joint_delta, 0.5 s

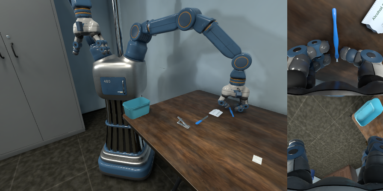R joints -27 39 7 93 -24 62 -43, 445 51 1043, 0 0 -100, 0 100 0, 115, tips 0 -72 116, 15 70 117, -15 70 117. L joints 54 60 -18 57 8 46 16, 312 679 750, 0 0 -100, -15 -99 0, 17, tips 0 20 108, 15 -19 109, -15 -19 109. Torso joints 183. Camera 977 399 1063, -90 -22 -37, -22 98 -5

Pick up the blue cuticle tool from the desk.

R499502500498500501501500 L505518502482502499500501t500501501i500500499m500500499
